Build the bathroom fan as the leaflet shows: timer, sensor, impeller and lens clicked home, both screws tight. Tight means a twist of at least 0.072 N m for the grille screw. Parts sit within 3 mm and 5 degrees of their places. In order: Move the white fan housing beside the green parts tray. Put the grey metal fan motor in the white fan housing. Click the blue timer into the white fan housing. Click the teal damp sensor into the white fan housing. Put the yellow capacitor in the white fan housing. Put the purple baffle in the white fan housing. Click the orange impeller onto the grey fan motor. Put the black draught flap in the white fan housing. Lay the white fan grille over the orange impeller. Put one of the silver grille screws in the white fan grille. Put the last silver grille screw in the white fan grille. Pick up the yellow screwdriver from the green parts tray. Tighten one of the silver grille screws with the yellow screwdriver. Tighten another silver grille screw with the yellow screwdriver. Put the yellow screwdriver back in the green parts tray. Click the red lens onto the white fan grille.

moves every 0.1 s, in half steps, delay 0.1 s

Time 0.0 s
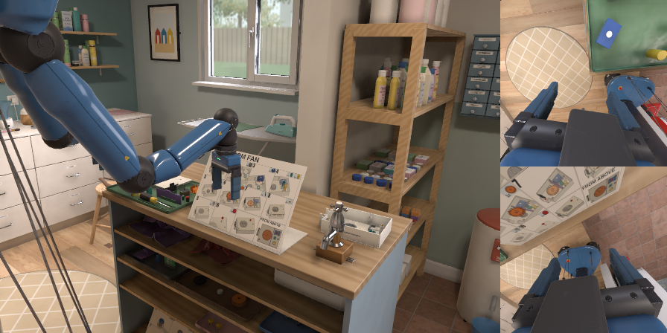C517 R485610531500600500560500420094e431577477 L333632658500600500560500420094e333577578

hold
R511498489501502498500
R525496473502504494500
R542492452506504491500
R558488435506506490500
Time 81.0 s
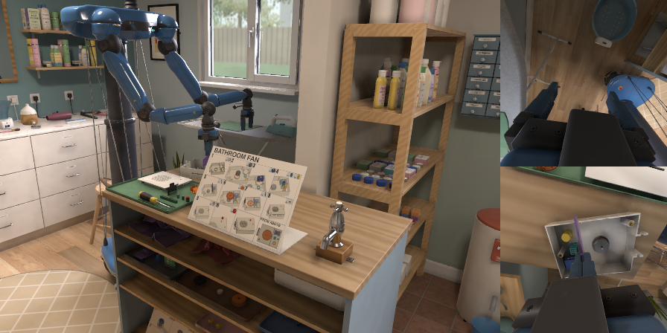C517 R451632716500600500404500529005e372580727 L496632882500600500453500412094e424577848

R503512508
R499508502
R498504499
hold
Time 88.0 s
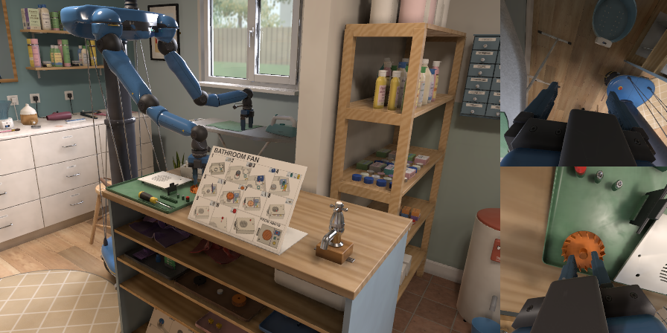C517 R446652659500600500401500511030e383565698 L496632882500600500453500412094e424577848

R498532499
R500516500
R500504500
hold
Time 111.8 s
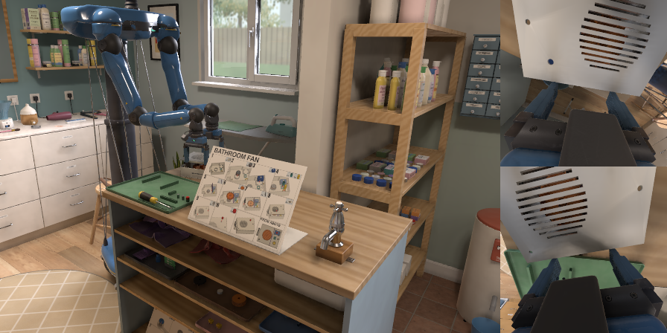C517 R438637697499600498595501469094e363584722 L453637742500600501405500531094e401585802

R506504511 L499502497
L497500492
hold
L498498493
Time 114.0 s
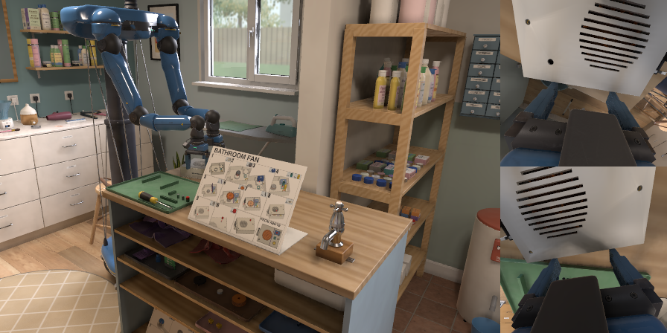C517 R439646697500600499595500469094e363584722 L453645742500600500405500531094e401585803

R497456497 L500456504
R498456499 L499456502
R498466499500502500500 L497466501
R500482500 L500482500
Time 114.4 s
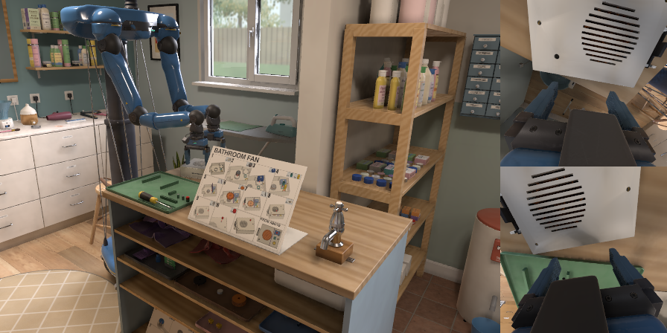C517 R438637696500600500595500469094e362584721 L454637743500600499405500531094e401585803

hold
hold
hold
B501500501
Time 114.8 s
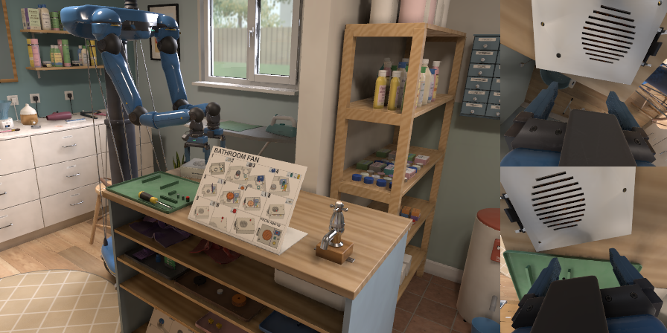C517 R439636696500600500595500468094e363584721 L454636743500600499405500531094e401585803

B501500511
B500500528
B499500544
R501498503 B500500553
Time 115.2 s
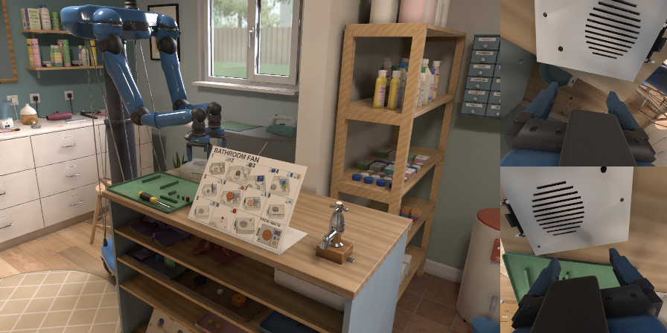C517 R444636702500600500596500474094e368584723 L456636749500600500403500525094e400585808

B500500555
B500500550
B499500536
B500500518
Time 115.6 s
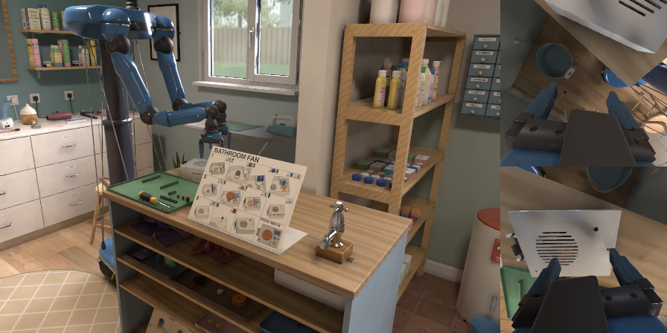C517 R456636720500600500599500489094e377584729 L461636769500600499400500510094e397585817

L497498497
hold
hold
hold
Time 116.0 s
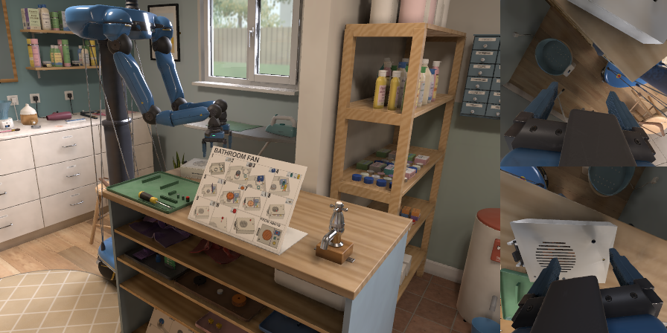C517 R457636722500600500600500491094e378584729 L461636771500600499400500508094e396585817

hold
hold
hold
hold
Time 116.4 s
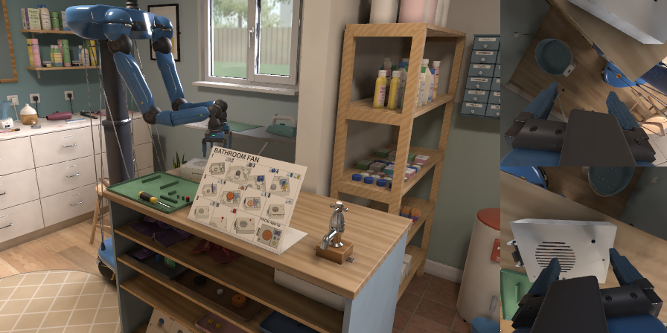C517 R457636722500600500600500491094e378584729 L461636771500600499400500508094e396585818

R496500483500508500460
R492500467500518500460
R487500452500528500460
R483500440500536500500
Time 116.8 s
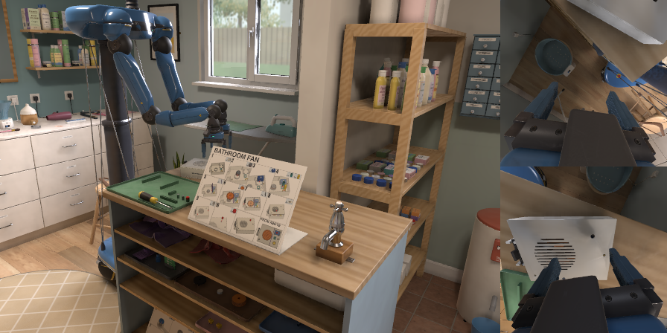C517 R456636717500600500598500482094e377584727 L461636771500600499400500508094e396585817

R481502434500538500500
R481502434500538500460
R481500433500538500460
R481500433500538500469
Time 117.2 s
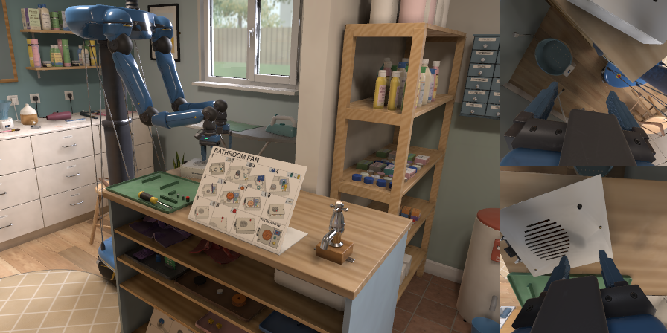C517 R452636703500600500589500454054e375585723 L461636771500600499400500508094e396585817

R481500433500538500500
R481500433497538501500
R483500433497538501500
R483502433500540500500
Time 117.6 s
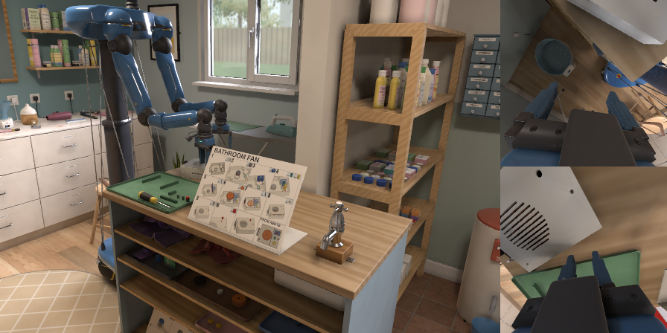C517 R448637688500600500572500430023e374584718 L461636771500600499400500508094e396585817

R481502433500540500500
R481500433500538500500
R481500433500538500500
R481500433500538500500
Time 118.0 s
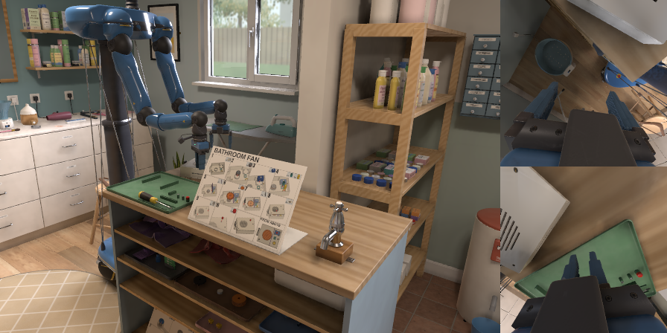C517 R444637673500600500547500412023e375583712 L461636771500600499400500508094e396585817

R483500433498538499500
R483500433497538501500
R481500434499538502500
R481500433500538500500
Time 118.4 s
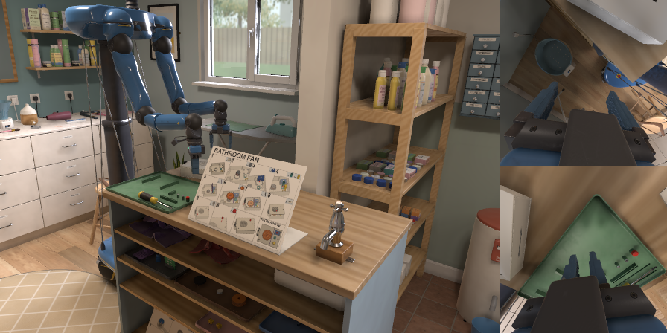C517 R440637658500600500520500402023e377580705 L461636771500600499400500508094e396585818

R481500433500538500500
R481500433498538499500
R483500433498538499500
R483500435500538500500
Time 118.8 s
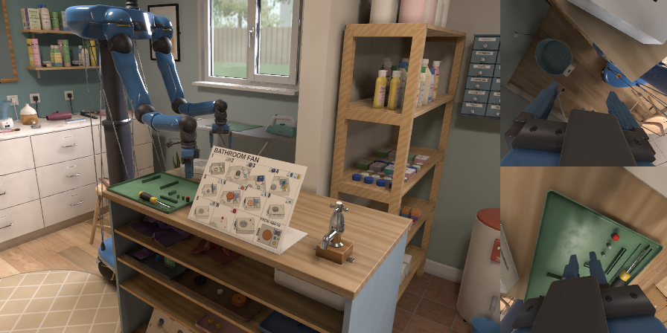C517 R435638643500600500490500401023e378576697 L461636771500600499400500508094e396585817

R484500442500534500500
R487502452500528500500
R491510468500518500500
R496518483498510499500
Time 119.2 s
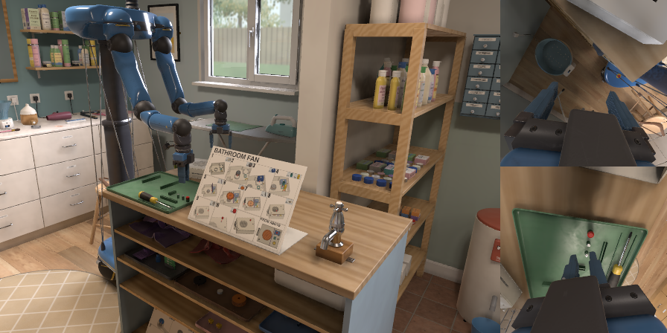C517 R432638631500600501467501406023e380572690 L461636771500600499400500508094e396585817

R498516495
R498508499
hold
R500502500
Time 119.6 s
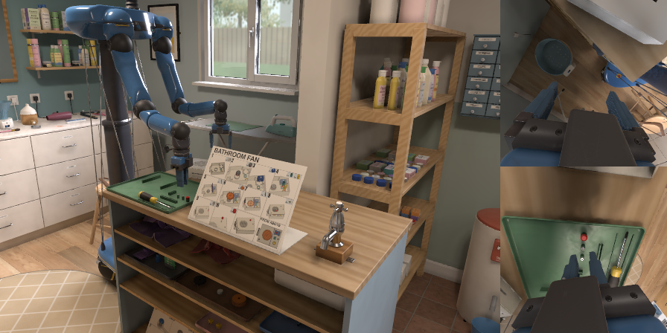C517 R432641629500600500464500407023e380571689 L461636771500600499400500508094e396585817

hold
hold
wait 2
R499498502
hold
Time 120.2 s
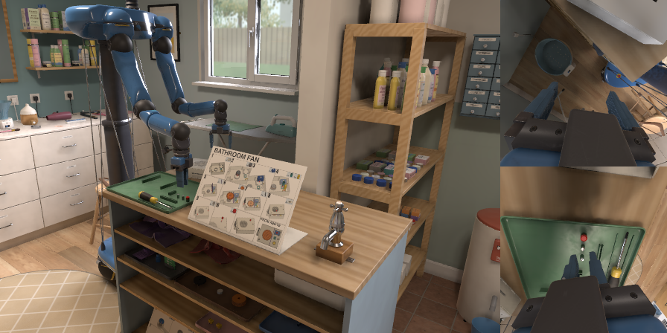C517 R432642629500600500464500407023e380571689 L461636771500600499400500508094e396585817

hold
hold
R499516502
R499532502
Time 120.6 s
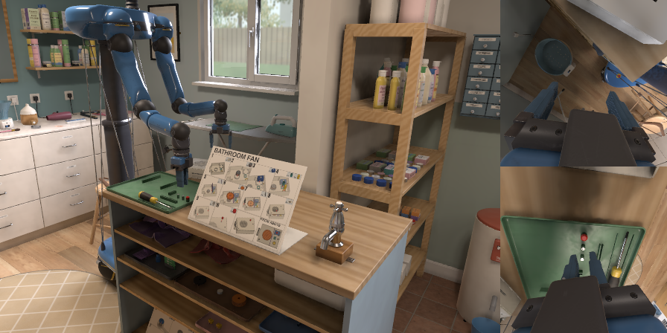C517 R432643630500600500464500407023e380571689 L461636771500600499400500508094e396585817

R499542502
R499542502
R499534502
R500524500
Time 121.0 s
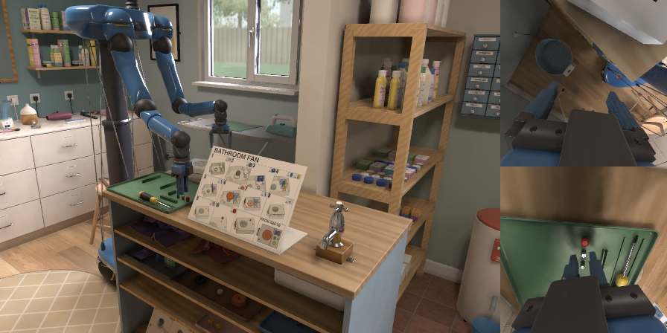C517 R432652630500600500464500407023e381570688 L461636771500600499400500508094e396585817

R498512499
hold
R500498500
R500498500500502500477
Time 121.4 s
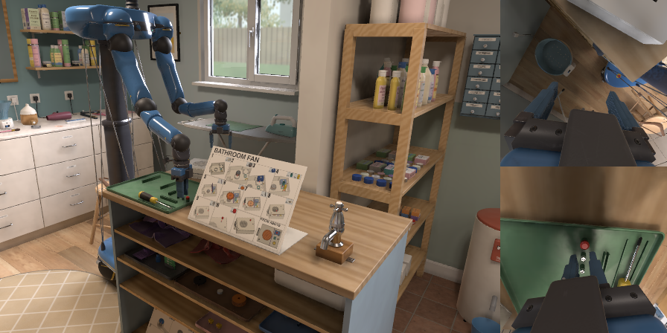C517 R432653630500600500464500407023e382569687 L461636771500600499400500508094e396585817

hold
R500500500
hold
hold
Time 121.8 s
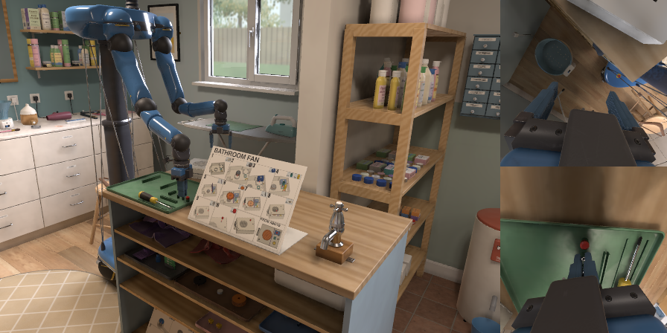C517 R432653630500600500463500407007e382569687 L461636771500600499400500508094e396585817

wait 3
R500476500
R499450502
R497426512
R496416526
